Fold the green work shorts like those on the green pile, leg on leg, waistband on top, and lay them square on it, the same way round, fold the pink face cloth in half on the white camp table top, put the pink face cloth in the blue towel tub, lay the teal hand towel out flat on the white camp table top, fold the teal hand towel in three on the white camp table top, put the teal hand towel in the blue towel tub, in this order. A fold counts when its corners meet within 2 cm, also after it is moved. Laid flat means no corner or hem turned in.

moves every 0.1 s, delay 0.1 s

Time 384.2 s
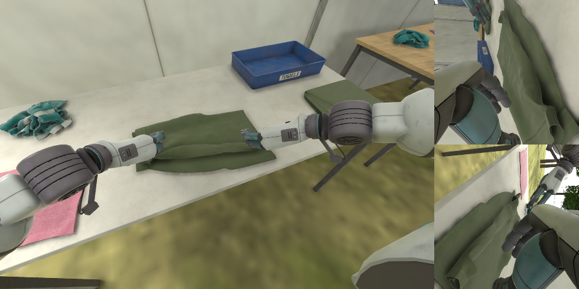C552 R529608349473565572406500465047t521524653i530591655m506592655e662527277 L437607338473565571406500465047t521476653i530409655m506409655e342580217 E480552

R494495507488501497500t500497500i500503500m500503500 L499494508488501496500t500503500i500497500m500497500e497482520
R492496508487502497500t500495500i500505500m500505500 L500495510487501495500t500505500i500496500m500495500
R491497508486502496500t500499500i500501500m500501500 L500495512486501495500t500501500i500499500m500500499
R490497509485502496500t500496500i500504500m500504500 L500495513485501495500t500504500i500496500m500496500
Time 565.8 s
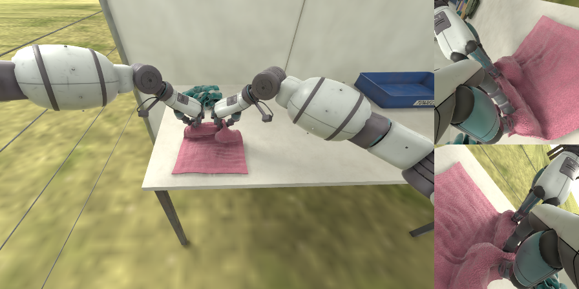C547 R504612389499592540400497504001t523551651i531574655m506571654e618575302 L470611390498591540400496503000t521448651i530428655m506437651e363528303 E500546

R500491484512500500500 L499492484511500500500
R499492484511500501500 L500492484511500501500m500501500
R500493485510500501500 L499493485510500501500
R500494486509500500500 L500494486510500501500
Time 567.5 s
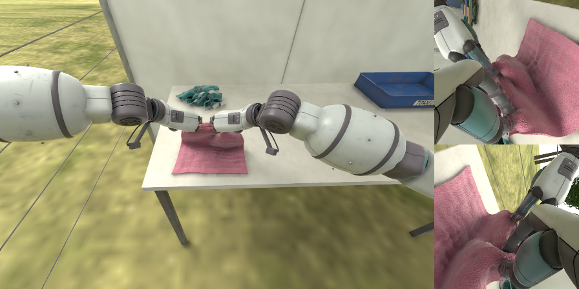C547 R503604375498571570400494503001t522551651i531574654m506571654e631580288 L469603377497571571400494502000t521447651i531428655m506438651e349528289 E500546

R500504494504500500500 L500504493504500500500
R499505491506500500500 L500506490506500500500
R499504490507500500500 L500506489507500500500
R499507489508500500500 L500508488507500500500
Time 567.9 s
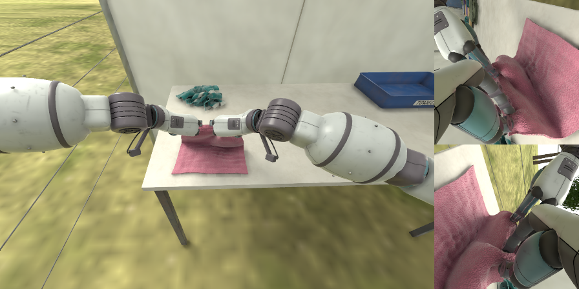C547 R503606372498567575400494502001t522551651i531574654m506571654e631582286 L469605374497566575400494501000t521447651i531428655m506438651e348533287 E500546

R499507488509499500500 L500508488508500500500
R499508488509499500500 L500509488509500501500
R499508487509500501500 L500509487510500501500
R499510486510500501500 L500510486510500500500
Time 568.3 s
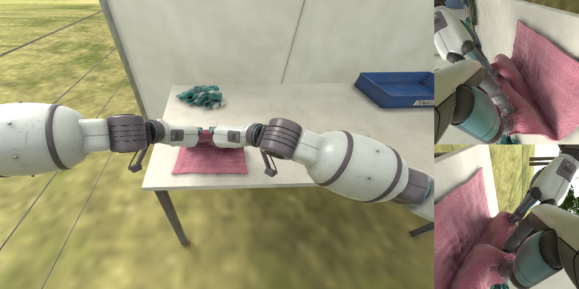C547 R503608368497557582400494501001t522551651i531574654m506571654e633588280 L469608369497557582400493501000t521447651i531428655m506438651e344543282 E500546

R499511486510500500500 L500511486510500500500
R500511486510500500500 L501512485510500501500t503482493
R500511486510500500500 L500512486510500501500
R500512487509500500500 L500512486509501500500
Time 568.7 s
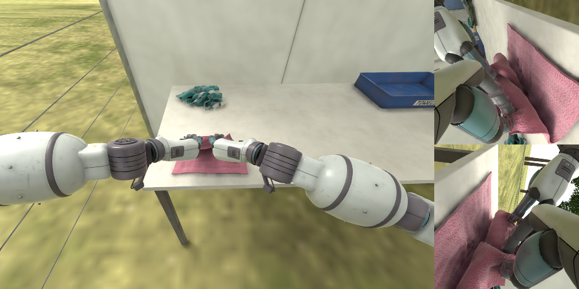C547 R502612362496545589400493499001t522551651i531574654m506571654e634597271 L469612363496545589400493499000t521447651i531428655m506438651e342555277 E500546

R500512488508500500500 L500512487508501500500m500501499
R500513488507500500500 L501513487507500500500e499517491
R500514488506500500500 L501514488506500500500e499515492
R500513488505500500500 L501513489505500501500
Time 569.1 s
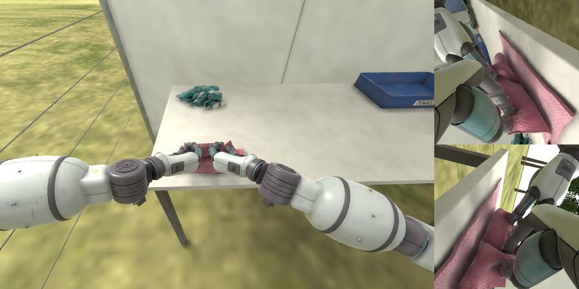C547 R502617357496534594400493498001t522551651i531574654m506571654e633605261 L470617358497534594400493499000t521447651i531428655m506438651e341564272 E500546

R500513489505500500500 L500513489505500501500
R500512490505500500500 L500512489505500500500
R500512491505500500500i499485494 L500512490505500500500
R500511491505500500500 L500511492505500500500
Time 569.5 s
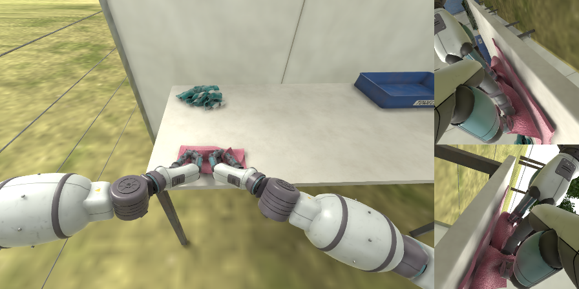C547 R502622353496528596400493498001t522551651i531574654m506571654e632612252 L470622353497528596400493499000t521447651i531428655m506438651e341570268 E500546

R500512492504500500500e497512482 L500511492504500500500
R501510493504500500500e497510484 L500510493504500501500
R501508494503501500500e497509486 L500508494503500501500
R500505496 L500505497502500500500
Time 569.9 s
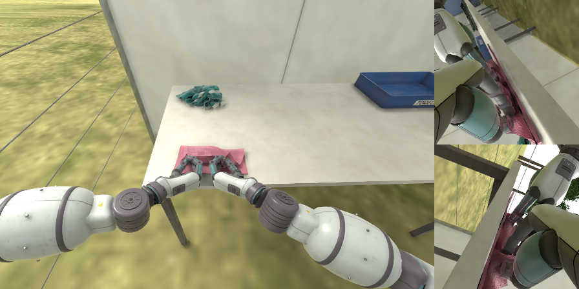C547 R503626350496522598400493497001t522551651i531573654m506571654e631617245 L470626350497522598400492498000t521447651i531428655m506438651e341575265 E500546

R499502499501500500500
L500500500
hold
hold
R501499500t502517494i499486495m500495498 Lm500501500
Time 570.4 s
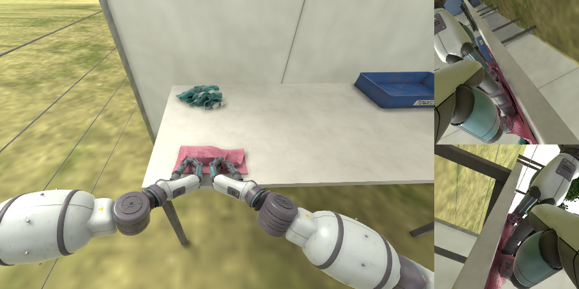C547 R502627349496521598400493498001t522551651i531573654m506571654e630618243 L470626350497521598400493498000t521447651i531428655m506438651e341576264 E500546

R501499501500500501500t501514495i499488496 L499500500t502488495i499514495m500498501
R501500501t501509497i499490497m500497499 Lt501501500i499505498m500492503
R502500500t500499500i499496499m500500499 L498500500t501507502i499502500m500491504
R502499500t499490502i500501500m500504501 Lt501512502i499497500m500490503
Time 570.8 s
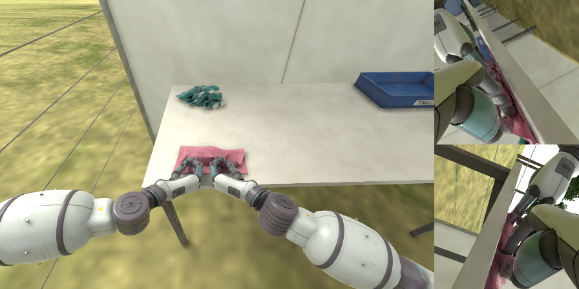C547 R503626349496521598400492498002t522551652i530574655m506572654e630618242 L469626350497521598400493498000t520448651i530428655m506435652e341576264 E500546

R502499500t499492502i500499500m500502501 L498499500t502509502i500500499m500492502
R502499500t500489501i500504500m500505501 L497499500t502511501i500496499m500490501
R503499500t500496500i500501500m500501500 L497499499499499500500t500502500i500499499m500494501
R503499500499500500500t500495500i500504500m500504500 L497499499t500503500i500495500m500494500
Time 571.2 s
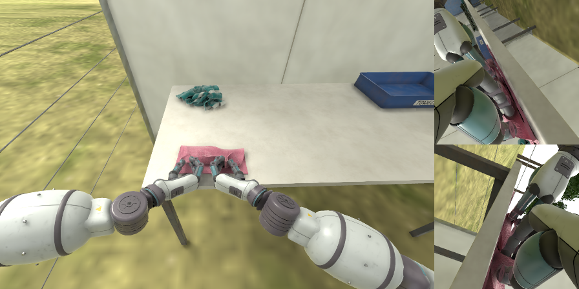C547 R504626349496521598400492498015t521540653i530575655m506576655e631618242 L468626349497521598400493498015t522460654i530426654m506424655e340576263 E500546

R503498499498500500500t501500500i500501500m500501500 L498499498498500500500t499500500i500498501m500499500
R503497494497500500500t500497500i500504500m500504500 L498498494497500500500t500504500i500495501m500497500
R504497489496500500500t500499500i500501500m500501500 L497497489496500500500t500502500i500499500m500501500
R505496485495500500500t500496500i500504500m500504500 L497496484495500500500t500505500i500496500m500497500
